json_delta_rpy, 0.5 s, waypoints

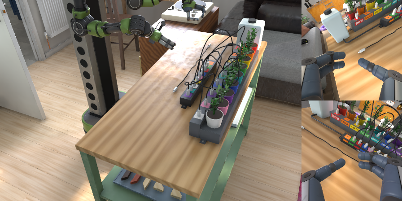R 532 -99 945, 81 24 -54, 47 -81 35, 27, tips 0 -22 129, 12 21 131, -12 22 131. L 530 311 946, 81 -24 -53, -47 -81 -35, 27, tips 0 22 129, 12 -22 131, -12 -22 130. Base. Camera 1097 -1333 1627, -41 68 -61, 88 47 -6

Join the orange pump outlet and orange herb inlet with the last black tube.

{"right": {"position": {"x": 53.6, "y": -69.2, "z": -58.8}, "rotation": {"roll": -26.3, "pitch": 7.0, "yaw": 12.4}, "grip": 0.22, "thumb": {"thumb_x": 0.0, "thumb_y": -0.2, "thumb_z": 0.1}, "index": {"index_x": 0.0, "index_y": 0.6, "index_z": 0.0}, "middle": {"middle_x": 0.0, "middle_y": 0.0, "middle_z": 0.3}}, "left": {"position": {"x": 40.2, "y": -31.3, "z": -60.1}, "rotation": {"roll": 20.5, "pitch": 12.8, "yaw": -12.9}, "grip": 0.22, "thumb": {"thumb_x": 0.0, "thumb_y": 0.0, "thumb_z": -0.1}, "index": {"index_x": 0.0, "index_y": -0.1, "index_z": -0.1}, "middle": {"middle_x": 0.0, "middle_y": 0.3, "middle_z": -0.1}}, "base": {"forward": 0.1, "left": -0.1, "turn_left": 0.0}}
